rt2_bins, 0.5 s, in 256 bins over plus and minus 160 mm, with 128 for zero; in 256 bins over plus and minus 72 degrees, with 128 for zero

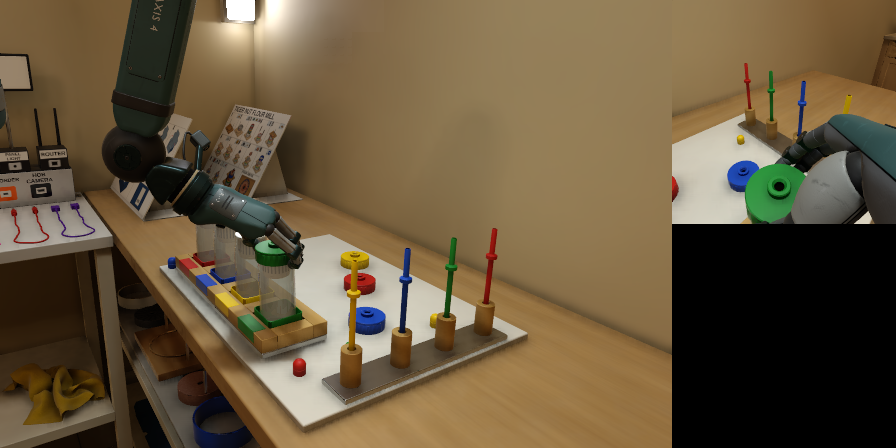R 462 -152 152, 58 26 -77, 42 -91 0, 54, tips 15 12 124, 21 80 126, 3 81 124. Base. Camera 137 -797 418, 53 80 -30, 84 -55 2

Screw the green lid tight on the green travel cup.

0 130 129 129 107 169 167 82 128 123 128 128 133 128 128 132 129 128 128 128
